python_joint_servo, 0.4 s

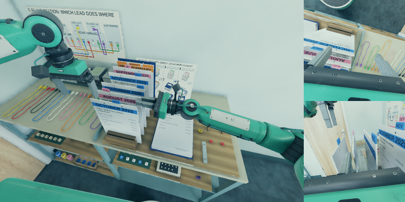R joints 62 31 -80 111 -48 9 -66, 506 125 301, 9 100 0, 100 -9 0, 15. L joints 115 69 -94 124 109 -101 57, 435 325 379, 0 0 -100, 0 100 0, 110. Torso joints 705. Base. Camera 136 15 679, 70 11 -70, 16 -99 0
right.servo_j([1.089, 0.543, -1.396, 1.940, -0.834, 0.149, -1.147])
right.gripper.move(0.015)
left.servo_j([2.004, 1.204, -1.634, 2.172, 1.894, -1.761, 0.994])
left.gripper.move(0.110)
torso.move(0.705)
base.move(0.000, 0.000, 0.000)

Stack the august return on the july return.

right.servo_j([1.100, 0.530, -1.407, 1.933, -0.836, 0.138, -1.141])
